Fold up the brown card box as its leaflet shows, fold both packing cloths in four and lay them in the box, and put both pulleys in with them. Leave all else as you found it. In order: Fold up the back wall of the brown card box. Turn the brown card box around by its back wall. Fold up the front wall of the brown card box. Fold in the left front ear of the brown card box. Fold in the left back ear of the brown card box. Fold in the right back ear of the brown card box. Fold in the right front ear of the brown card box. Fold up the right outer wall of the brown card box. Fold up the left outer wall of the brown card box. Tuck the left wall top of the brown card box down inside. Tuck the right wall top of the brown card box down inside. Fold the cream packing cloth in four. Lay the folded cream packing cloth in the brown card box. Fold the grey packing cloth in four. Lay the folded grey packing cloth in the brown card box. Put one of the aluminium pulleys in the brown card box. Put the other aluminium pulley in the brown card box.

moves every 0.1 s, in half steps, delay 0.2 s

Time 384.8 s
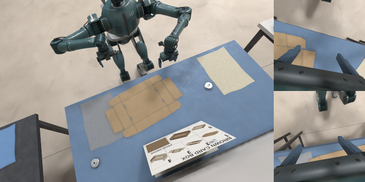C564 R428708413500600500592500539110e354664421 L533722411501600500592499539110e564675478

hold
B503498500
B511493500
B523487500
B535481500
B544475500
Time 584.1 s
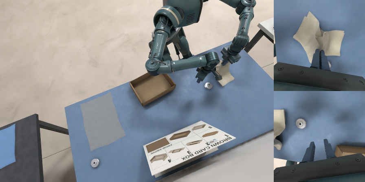C564 R579712369500600500432500426028e505671372 L628720402500600499537500407003e656666472

L500460500
L498460500
L498460500
L500462500
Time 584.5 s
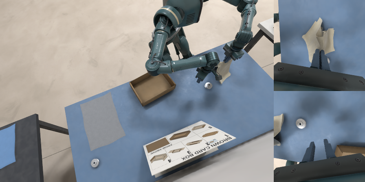C564 R579712369500600500432500426028e505671372 L628712402500600500537500407003e656662472

L502466500502502500500
L500462500500506500500
L498456500500512500500
L500462500500520500500
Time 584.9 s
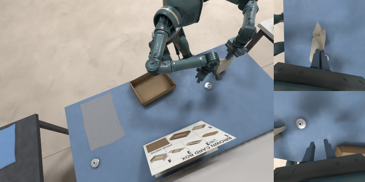C564 R579712369500600500432500426028e505671372 L628704402500600500535500406003e655658471

L500470500500526500500e496478499
L500474500500528500500
L500474500500530500500
L500476500500530500500
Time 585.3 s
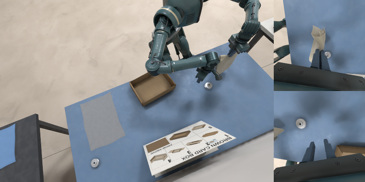C564 R579712369500600500432500426028e505671372 L628696402500600500519500402003e654653471

L500478500500530500500
L500476500500530500500
L500476500500530500500
L500476500500530500500
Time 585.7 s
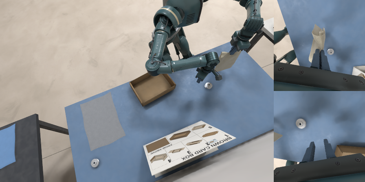C564 R579712369500600500432500426028e505671372 L628691402500600500497500400003e654651471

L500478500500530500500
L500480500500530500500
L500484500500530500500
L500488500500530498500
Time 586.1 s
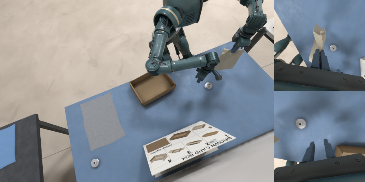C564 R579712369500600500432500426028e505671372 L628687402500600500475500403003e653649470

L500490500498530498500
L500490500498530500500e500488502
L500488500500530500500
L500486500500530500500
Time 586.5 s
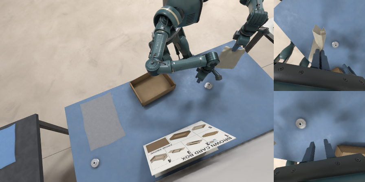C564 R579712369500600500432500426028e505671372 L628684402500600500454500411003e652648471

L498488500500528500500
L500494500500518500500
hold
L500500500
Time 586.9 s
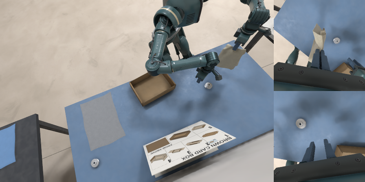C564 R579712369500600500432500426028e505671372 L628682402500600500439500421003e652646470

hold
hold
hold
hold
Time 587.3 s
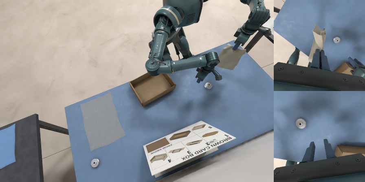C564 R579712369500600500432500426028e505671372 L628682402500600500439500421003e652646470

hold
hold
hold
hold
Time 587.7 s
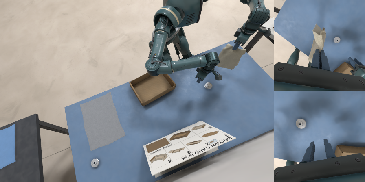C564 R579712369500600500432500426028e505671372 L628682402500600500439500421003e652646470

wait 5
B499499499
B498496497
B497493495
B495489493
B492485490
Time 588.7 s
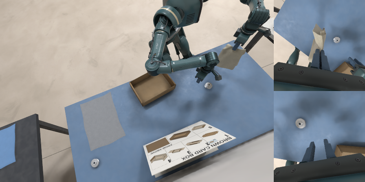C564 R578712368500600500432500427028e503671372 L627682401500600500438500421003e650646469

B490481487
B489479485
B488476483
B486473481
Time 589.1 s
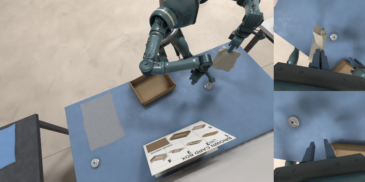C564 R566712365500600500430500429028e491671371 L616682397500600500436500423003e641646463

B485470479
B483467477
B482465475
B481464474
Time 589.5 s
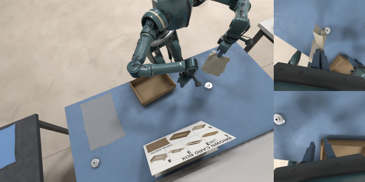C564 R547712360500600500426500433028e470671371 L598682389500600500431500427003e626646453

B481463473
B480462473
B480461472
B479460472
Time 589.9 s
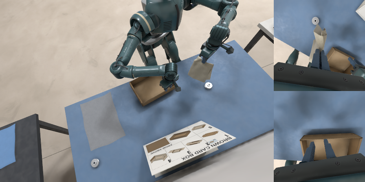C564 R520712356500600500421500439028e444671372 L573682380500600500426500433003e606646442

B479460472
B479461472
B480461472
B481462473
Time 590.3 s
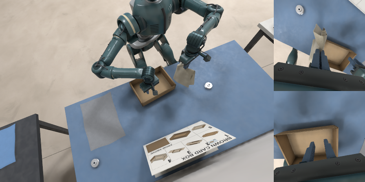C564 R490712353500600500416500446028e416671376 L546682373500600500421500439003e583646432

B481463474
B482465475
B483467477
B484469478
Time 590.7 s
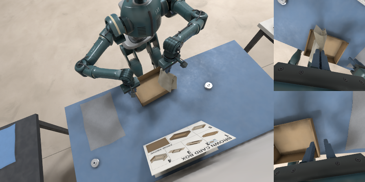C564 R459712353500600500412500453028e391671381 L516682368500600500416500446003e562646425

B485472480
B487475482
B489478484
B491481486
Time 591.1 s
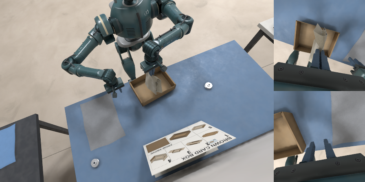C564 R438712355500600500409500459028e371671387 L496682366500600500413500451003e545646420

B492484489
B493487491
B496491494
B498495496
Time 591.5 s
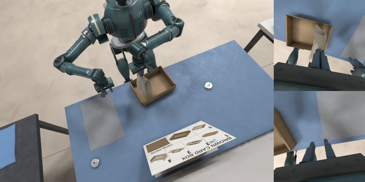C564 R427712356500600500408500462028e360671390 L485682366500600500411500454003e534646418

hold
hold
hold
hold
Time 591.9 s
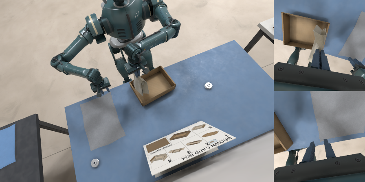C564 R424712356500600500407500463028e358671391 L482682366500600500411500455003e533646417

hold
hold
hold
hold
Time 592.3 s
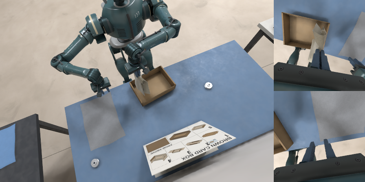C564 R424712356500600500407500463028e358671391 L482682366500600500411500455003e533646417

hold
hold
hold
hold
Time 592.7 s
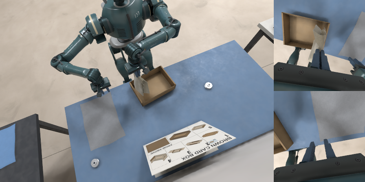C564 R424712356500600500407500463028e358671391 L482682366500600500411500455003e533646417

hold
hold
hold
hold
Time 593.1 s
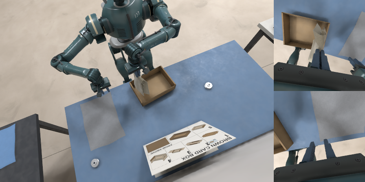C564 R424712356500600500407500463028e358671391 L482682366500600500411500455003e533646417

hold
hold
hold
hold
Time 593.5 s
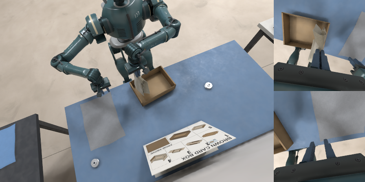C564 R424712356500600500407500463028e358671391 L482682366500600500411500455003e533646417

hold
hold
hold
hold
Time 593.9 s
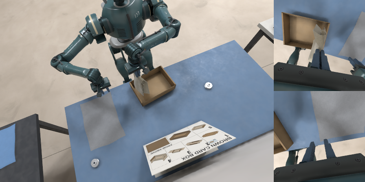C564 R424712356500600500407500463028e358671391 L482682366500600500411500455003e533646417

hold
hold
hold
hold
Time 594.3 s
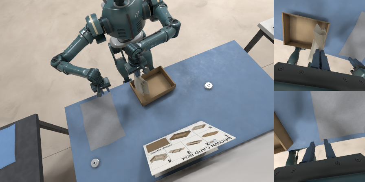C564 R424712356500600500407500463028e358671391 L482682366500600500411500455003e533646417

hold
hold
L498500498
L494500499
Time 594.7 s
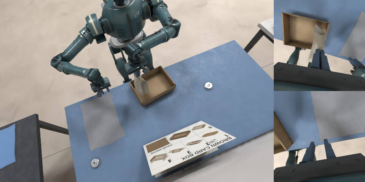C564 R424712356500600500407500463028e358671391 L482682366500600500411500455003e533646417

L490500497
L485500496
L483500494
L479500493
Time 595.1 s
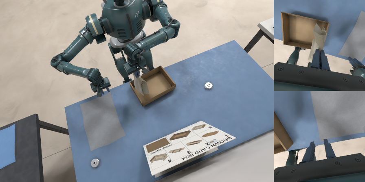C564 R424712356500600500407500463028e358671391 L480682365500600500411500455003e531646417

L476500489
L470502490
L468504488
L466504486
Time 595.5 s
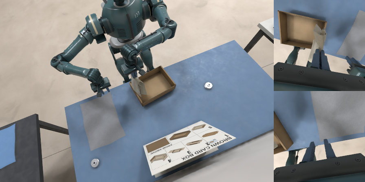C564 R424712356500600500407500463028e358671391 L476682363500600500411500455003e525646416

L466506486500498500500
L466508486
L470512486
L472518486
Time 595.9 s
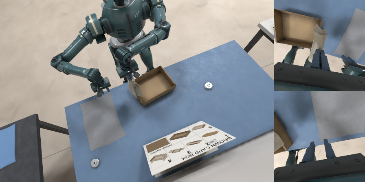C564 R424712356500600500407500463028e358671391 L469683361500600500411500454003e515646415

L474524487e466502503
L481526491e477480507
L489530493e493482507
L497534496498500502500e508502497
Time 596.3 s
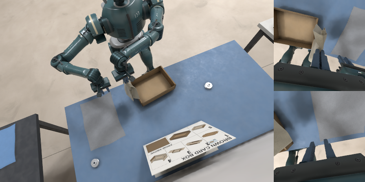C564 R424712356500600500407500463028e358671391 L463687358500600500411500454003e508645416

L500538500e517518494
L504538501498500502500e521514493
L505536503498500502500
L509534505499500504500
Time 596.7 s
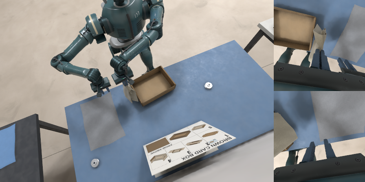C564 R424712356500600500407500463028e358671391 L462695357499600499411499454003e511647415

L515532506
L521528509499500504500
L524524513499500504500
L526522513499500504500
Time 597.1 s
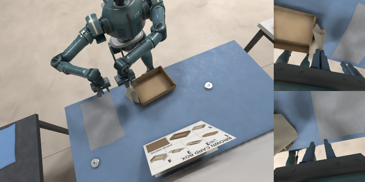C564 R424712356500600500407500463028e358671391 L465702359497600498411497454003e518650415

L526522513
L526520513498500502500
L526520513499500504500
L526522515499500504500
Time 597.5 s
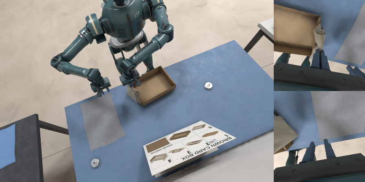C564 R424712356500600500407500463028e358671391 L470707361495600497411494454003e528652415

L526522515499500504500
L526520513499500504500
L528520512499500504500e540506511
L528520512499500504500e540504513
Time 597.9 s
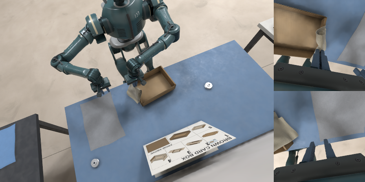C564 R424712356500600500407500463028e358671391 L475711364491600496412490454003e537655417

L528520514497500505500
L526520515
L526520515499500504500
L528520512499500504500
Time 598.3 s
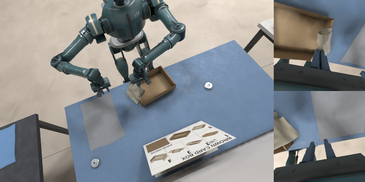C564 R424712356500600500407500463028e358671391 L481715367488599494412487455003e545656420

L528520512499500504500
L526520513499500504500
L526520513497500505500
L526522515497500505500
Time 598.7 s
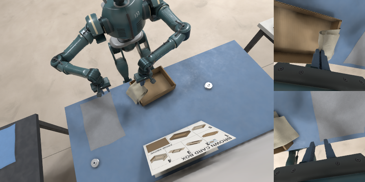C564 R424712356500600500407500463028e358671391 L487720370485599493412483455003e552659423

L528522514499500504500
L526520513499500504500
L528520512499500504500e529508518
L526522513499500504500e529504520
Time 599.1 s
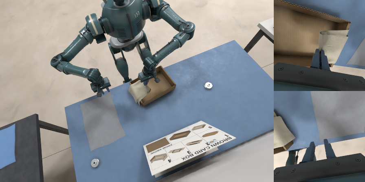C564 R424712356500600500407500463028e358671391 L492724373482598491413480455003e559662427

L526520513499500504500e527506521
L526520513497500505500e530514524
L526522513497500505500
L526524513497500505500
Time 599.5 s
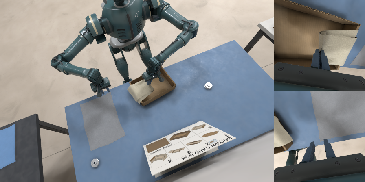C564 R424712356500600500407500463028e358670391 L498729376479597489414476455003e565664431

L524524513499500504500
L524522513499500504500
L526522513499500504500
L526522513497500505500
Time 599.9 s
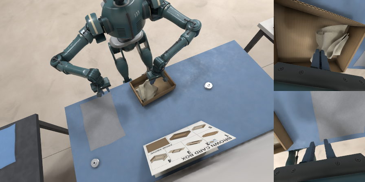C564 R424712356500600500407500463028e358670391 L503733378476596488415473456003e571668436

L526522513497500505500
L526520513499500504500
L524518513499500504500
L522518511
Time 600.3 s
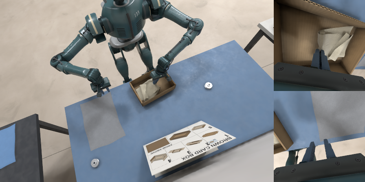C564 R424712356500600500407500463028e358670391 L508738381473595486415469456003e575670442

L521514509498500502500
L519512509
L515510508498500502500
L511508507
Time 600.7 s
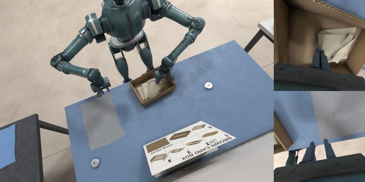C564 R424712356500600500407500463028e358670391 L513741383471594485416467457003e578672446

L509506505
L506504503
hold
hold
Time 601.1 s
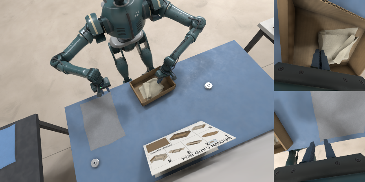C564 R424712356500600500407500463028e358670391 L515743385470594484416466457003e580673448

hold
L498496498
L495492497
L491488495502500498500
L487484494501500496500
